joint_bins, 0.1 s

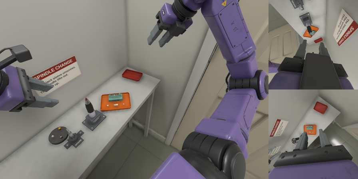R joints -39 91 -88 111 50 136 3, 398 -421 337, 55 6 -84, -38 -87 -31, 41. L joints 135 30 73 102 111 64 -56, 471 -38 261, 24 -53 -81, 92 -15 37, 46. Torso joints 612. Base. Camera 111 -55 532, 54 -48 -69, -67 -75 0

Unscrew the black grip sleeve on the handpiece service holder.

128 125 127 135 137 117 127 110 126 116 128 115 128 139 113 125 128 128 128 128
